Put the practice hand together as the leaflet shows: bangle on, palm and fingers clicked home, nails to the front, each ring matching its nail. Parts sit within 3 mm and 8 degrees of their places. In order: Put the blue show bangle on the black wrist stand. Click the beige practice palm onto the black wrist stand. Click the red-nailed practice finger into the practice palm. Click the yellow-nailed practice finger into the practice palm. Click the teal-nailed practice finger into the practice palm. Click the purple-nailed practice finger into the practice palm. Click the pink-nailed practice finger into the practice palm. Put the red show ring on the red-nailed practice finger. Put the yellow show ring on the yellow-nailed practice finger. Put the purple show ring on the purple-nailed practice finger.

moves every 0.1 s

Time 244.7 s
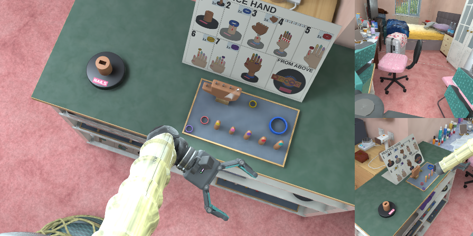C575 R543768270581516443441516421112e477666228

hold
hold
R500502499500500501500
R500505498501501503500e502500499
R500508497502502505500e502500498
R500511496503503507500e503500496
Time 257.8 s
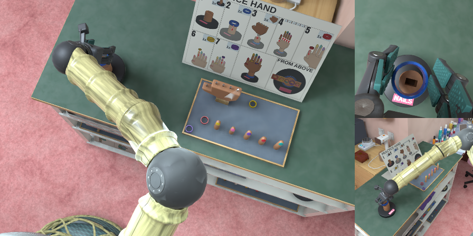C575 R445809385517587546594499466058e505706274

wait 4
R500500500
hold
hold
R501502498
R502505496
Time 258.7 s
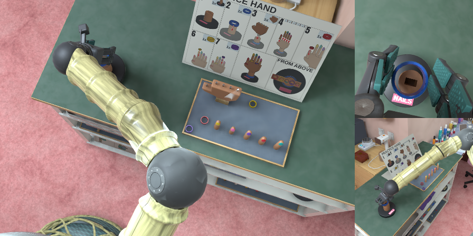C575 R446809385517587546594499466058e505706274

R502505496
R502505496
R501506497
R501508498
R501509499
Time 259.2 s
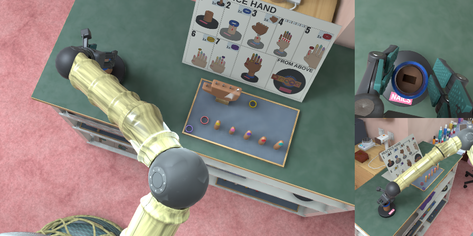C575 R446813384517587546594499466058e506707274

R500512499
R500517500
R500522500
R499521500
R499518500
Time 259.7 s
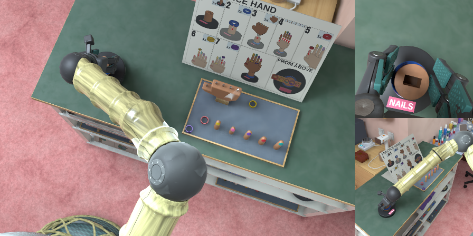C575 R447823383517587546594499466058e505710278

R500513500
R500508500
R500503500
hold
hold
R500500500500500500510
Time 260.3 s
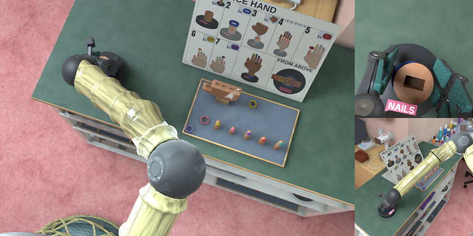C575 R447826383517587546594499466058e505712279

hold
hold
hold
R499494499
R499485499
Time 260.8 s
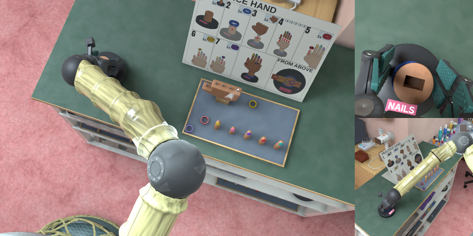C575 R447825383517587546594499466069e505712279

R502473498501500500500
R508461496501500500503
R519458492502500499506
R531463488503500499500
R542472486503500499505
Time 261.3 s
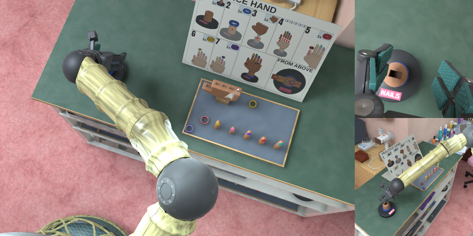C575 R455807380518585549594500466075e512703267

R548482485503500499500
R550490485503500499505
R552495484504500498500
R552496484504500498504
R552496485503501498500
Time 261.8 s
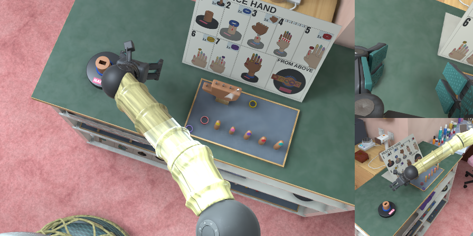C575 R482801371520581556594500467090e529702247

R552497485503501499505
R552497485504500499500
R552496484504500498505
R551496484504500498500
R552498485503501498504
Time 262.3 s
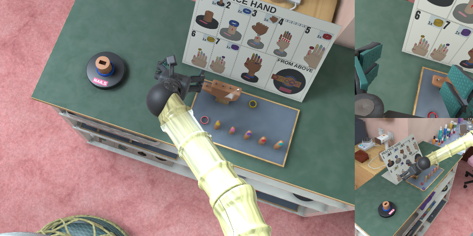C575 R509799364522576561594500467100e545707226

R553499487503501499500
R552501490503500499504
R550504493503500498500
R541506497
R528507501501500499500
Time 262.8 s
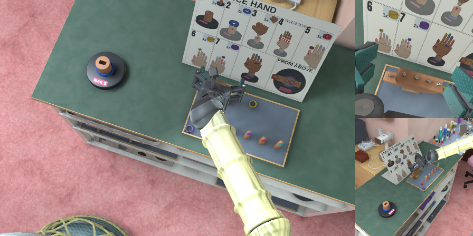C575 R539800358523572565594500467108e556715212

R515505502
R505502501501501500500
hold
R499500500
hold
hold
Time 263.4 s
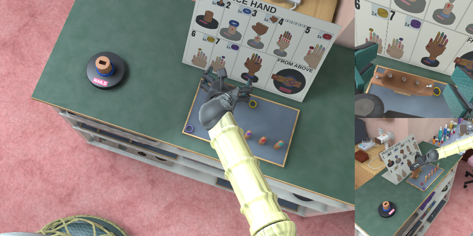C575 R543801358524571566594500466108e557716211

R500506501
R501512501
R501516501
R501517500500499500500
R500515499
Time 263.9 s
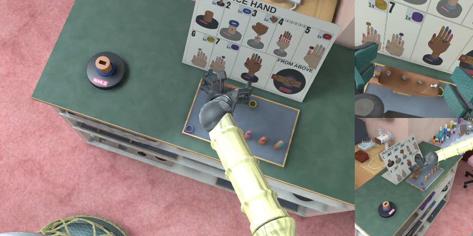C575 R543808359523572566594500467108e559719213

R499511500
R499505500
hold
hold
R500500500500500500472
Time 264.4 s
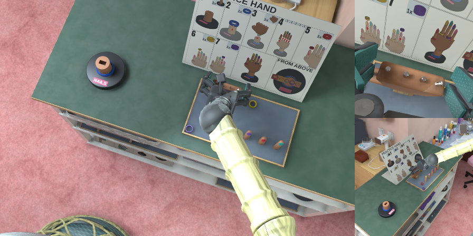C575 R543811358523571566594500467108e559721214

hold
hold
hold
hold
hold
hold
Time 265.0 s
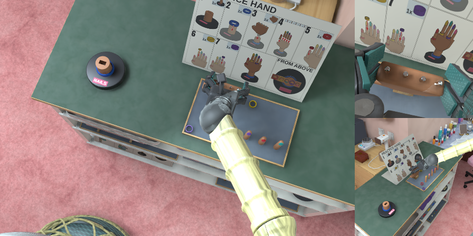C575 R543811358523571566594500467093e559721214

hold
hold
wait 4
R499492500
R499483500
R498475500
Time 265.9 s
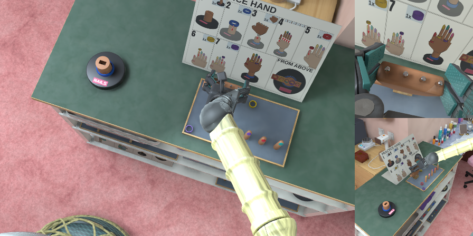C575 R543808358523571566594500467093e559719213

R495470501
R483469504
R470471507
R459478509
R453485511
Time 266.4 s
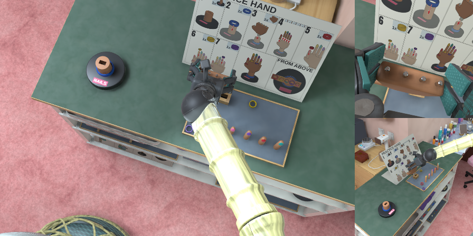C575 R529792362523572566594500467093e552710215

R450492512
R450496512
R449497512
R449498512
R449498512
